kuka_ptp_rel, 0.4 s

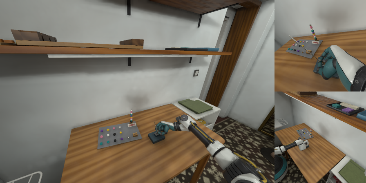R joints 13 61 79 112 -59 0, 490 -434 73, 6 78 -62, 100 -7 0, 0, tips 17 38 106, 19 53 108, 7 45 63, -10 43 56, -22 42 51. Torso joints 313. Base. Camera 104 -50 628, 80 -44 -40, -47 -88 2

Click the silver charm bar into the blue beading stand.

PTP_REL {A1 2.44, A2 -1.37, A3 -4.45, A4 1.89, A5 -3.34, A6 -2.46}
SET_thumb({thumb_x -0.9, thumb_y -3.5, thumb_z 2.5})
SET_index({index_x -1.0, index_y 3.5, index_z 2.5})
